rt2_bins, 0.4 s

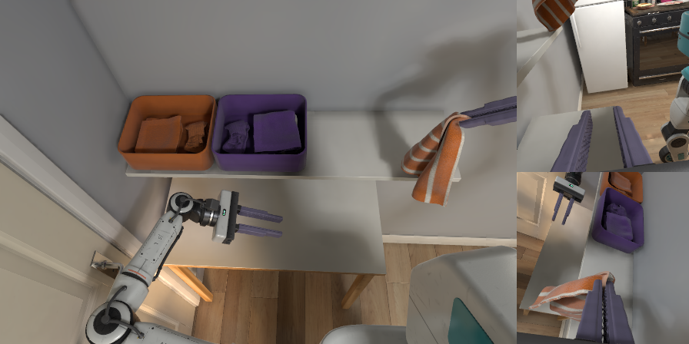R 491 -112 1394, 30 62 -73, 93 0 38, 3. L 411 249 1048, 0 -91 -41, -100 0 0, 31. Base. Camera 61 202 1923, 51 11 -86, 6 -99 -8

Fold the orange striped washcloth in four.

0 92 158 128 121 138 125 245 128 128 128 128 128 128 193 128 128 128
